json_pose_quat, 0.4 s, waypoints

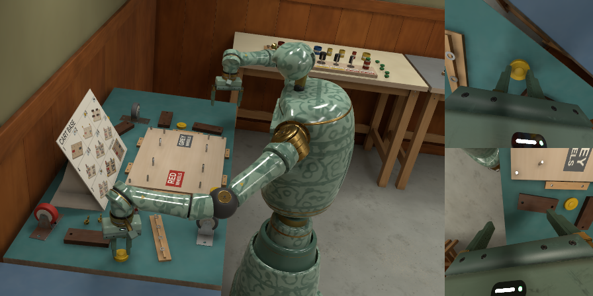R 390 -345 156, 0 1 -100, 92 39 0, 110. L 519 569 27, 0 0 -100, 87 49 0, 31. Base. Camera 107 1611 1073, 12 -86 -50, -97 -20 12
{"right": {"position": [0.390, -0.345, 0.156], "rotation": [0.001, -0.553, -0.833, -0.003], "gripper": 0.110}, "left": {"position": [0.519, 0.569, 0.027], "rotation": [0.001, 0.505, 0.863, -0.001], "gripper": 0.031}, "base": [0.000, 0.000, 0.000]}

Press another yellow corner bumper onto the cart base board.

{"right": {"position": [0.390, -0.344, 0.156]}, "left": {"position": [0.519, 0.569, 0.023], "gripper": 0.000}}
